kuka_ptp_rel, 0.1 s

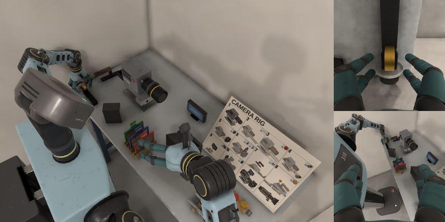R joints 46 59 0 138 128 -81 95, 282 -105 494, 4 84 -54, 96 -18 -22, 112, tips 19 -66 131, 19 66 131, -19 66 131, -19 -66 131. L joints 52 90 -96 59 -64 54 146, 268 692 44, -1 0 -100, -100 -9 1, 60, tips 19 38 131, 19 -38 131, -19 -38 131, -19 38 131. Torso joints 828. Base. Camera 69 -417 1113, 36 51 -78, 82 -57 0

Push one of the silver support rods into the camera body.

R: PTP_REL {A1 -0.03, A2 0.01, A3 0.05, A4 0.02, A5 0.02, A6 -0.01, A7 0.00}
L: PTP_REL {A1 0.00, A2 0.03, A3 0.00, A4 0.05, A5 -0.01, A6 -0.01, A7 0.02}
L: GRIP(54.3)
L: SET_thumb({thumb_x 0.0, thumb_y -5.1, thumb_z 0.0})
L: SET_index({index_x 0.0, index_y 4.8, index_z -0.4})
L: SET_middle({middle_x 0.0, middle_y 4.9, middle_z -0.3})
L: SET_ring({ring_x 0.0, ring_y -5.6, ring_z -0.4})
